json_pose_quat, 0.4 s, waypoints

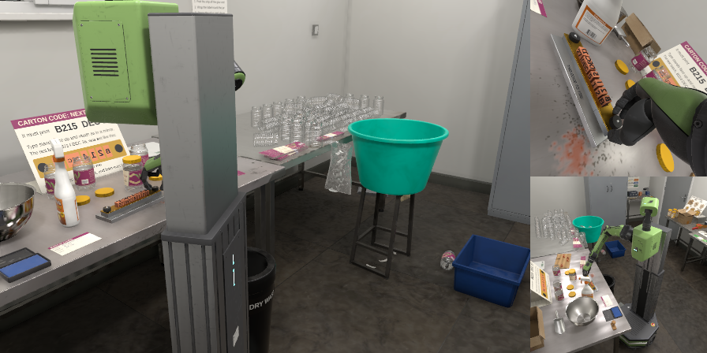R 278 -503 46, 14 -15 -98, 96 27 9, 29, tips 15 25 125, 23 69 126, 7 69 125, -10 40 66. Base. Camera -455 881 614, 21 -92 -33, -97 -23 -1
{"arm": {"position": [0.278, -0.503, 0.046], "rotation": [0.099, 0.605, 0.790, -0.017], "gripper": 0.029, "thumb": [0.015, 0.025, 0.125], "index": [0.023, 0.069, 0.126], "middle": [0.007, 0.069, 0.125], "ring": [-0.010, 0.040, 0.066]}, "base": [0.000, 0.000, 0.000]}

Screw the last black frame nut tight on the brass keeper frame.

{"arm": {"position": [0.279, -0.503, 0.045], "rotation": [0.089, 0.624, 0.776, -0.015], "gripper": 0.018, "thumb": [0.015, 0.031, 0.125], "index": [0.023, 0.063, 0.126], "middle": [0.007, 0.064, 0.125], "ring": [-0.010, 0.041, 0.065]}}
